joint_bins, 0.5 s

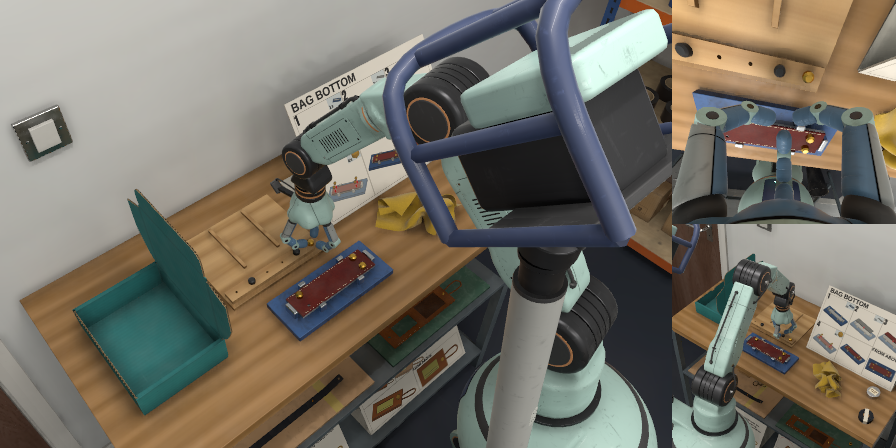R joints -7 30 101 -1 42 118, 483 62 77, -1 1 -100, -35 -94 0, 22, tips 0 -19 132, 16 10 133, -16 9 132. Torso joints 282. Base. Camera -162 612 1095, 48 -46 -75, -69 -73 0

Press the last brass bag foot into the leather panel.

138 141 118 130 125 155 39 128 128 128 128 128 128 128 128 128 128 128 128 128
